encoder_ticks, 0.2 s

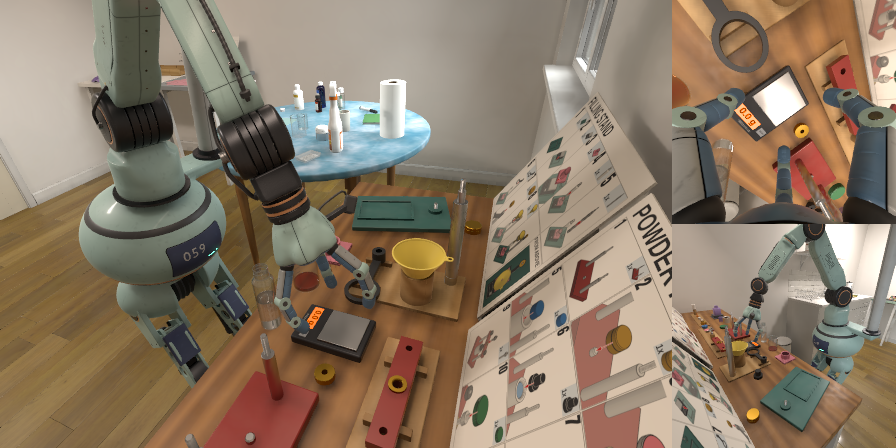R joints 12 24 112 27 20 14, 514 -76 74, 34 6 -94, 62 -76 17, 97, tips 0 -56 147, 49 28 147, -49 28 147. Torso joints 280. Base. Camera 766 -400 463, -50 69 -53, 83 56 -6
2180,2319,3326,2357,2272,2204,97,0,-56,147,49,28,147,-49,28,147,280,0,0,2048

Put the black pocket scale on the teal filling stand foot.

2179,2328,3323,2363,2267,2200,97,0,-56,147,48,28,147,-48,28,147,280,0,0,2048
